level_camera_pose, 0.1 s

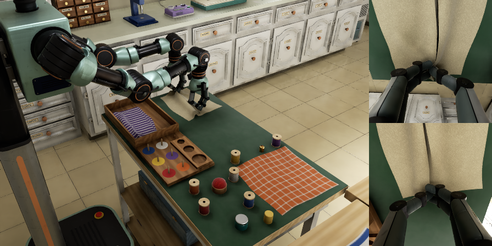R 45 791 1302, 0 100 0, 84 0 54, 0, tips 0 -3 141, 12 -2 143, -12 1 144. L -57 792 1467, 0 100 0, -85 0 -53, 0, tips 0 6 142, 12 -4 144, -12 -6 145. Base. Camera 827, -1 56 83, 100 2 0
R511698576500600500584500554000t500500500i500500500m500500500 L486698617500600500415500447000t500500500i500500500m500500500 B500500500

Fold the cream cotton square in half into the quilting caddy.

R511698576500600500584500554001t500487502i500515503m500513502 Lt500485492i500514493m500514494
